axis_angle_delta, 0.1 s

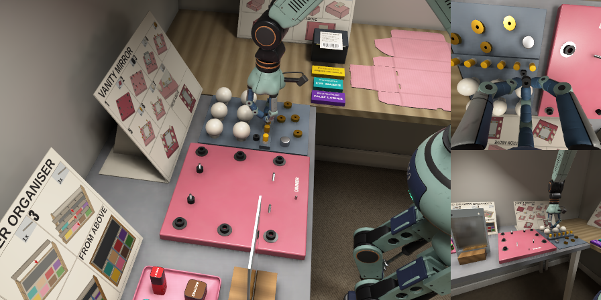R 456 -108 105, 0 -1 -100, 45 90 -1, 9, tips 0 -15 146, 14 9 146, -5 3 145. Base. Camera 407 822 841, 12 -72 -68, -99 -17 1

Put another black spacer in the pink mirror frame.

position: -1.1 4.9 -0.2; rotation: 0.67 0.30 -0.68 0.5; gripper: 0.0; thumb: 0.0 0.8 -0.4; index: -0.9 -0.7 -0.5; middle: 0.7 -0.4 -0.5
